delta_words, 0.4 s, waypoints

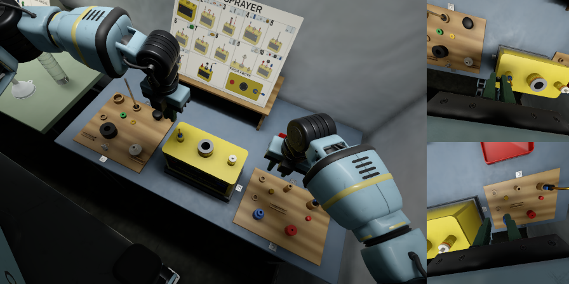R 218 581 226, -1 100 0, 91 0 -42, 31. L -91 521 358, 0 100 -1, 90 0 -44, 11. Base. Camera 769, 5 88 47, 100 -6 0

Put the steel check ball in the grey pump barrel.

R right 30 down 78 near 10 tipaway 0 L right 87 up 33 near 58 tipaway 0 close 2 B500500500
